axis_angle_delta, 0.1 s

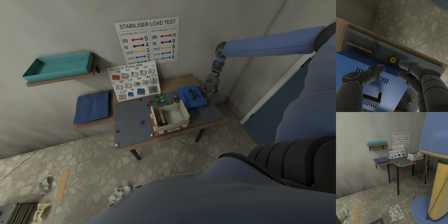R 725 -581 895, -1 1 -100, -94 -33 1, 34, tips 0 -29 177, 15 27 178, -15 27 178. Base. Head -17 53. Camera 127 -31 1578, 58 -18 -80, -30 -96 0

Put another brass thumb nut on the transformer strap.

position: 0.1 -0.6 -3.8; rotation: -0.13 -0.62 0.77 0.7; gripper: 3.4; thumb: 0.0 0.0 0.0; index: 0.0 0.0 0.0; middle: 0.0 0.0 0.0
base: 0.0 0.0 0.0
